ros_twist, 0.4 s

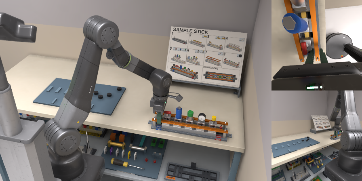R 400 -328 53, 0 0 -100, -100 1 0, 19. Base. Camera -699 -518 933, 81 23 -54, 26 -96 -1

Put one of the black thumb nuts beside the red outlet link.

twist: {linear: {x: 0.005, y: 0.011, z: 0.048}, angular: {x: 0.00, y: 0.00, z: 0.03}}
gripper: {position: 0.019}
cmd_vel: {linear: {x: 0.000, y: 0.000}, angular: {z: 0.000}}
